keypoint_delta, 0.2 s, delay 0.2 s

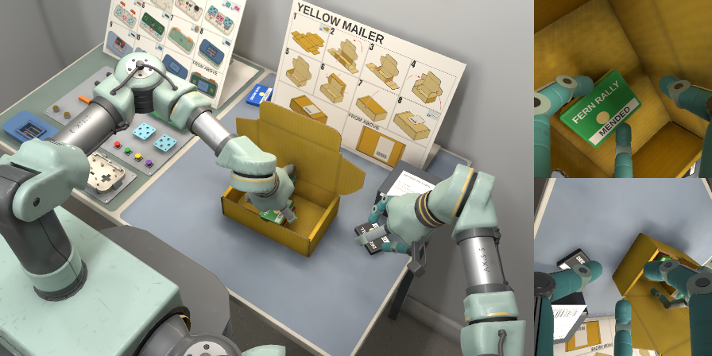R 200 867 567, -42 87 26, -74 -50 45, 47, tips 0 -32 147, 27 16 147, -27 16 147. L 30 971 724, 24 89 38, 47 -45 76, 66, tips 0 48 146, 37 -20 147, -30 -16 148. Base. Camera 1015, 0 78 63, 100 0 0

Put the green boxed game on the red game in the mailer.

R500500500497497501503502497t500500500i500500500m500500500 L499505500503498503499503496t500501500i501501500m499500500
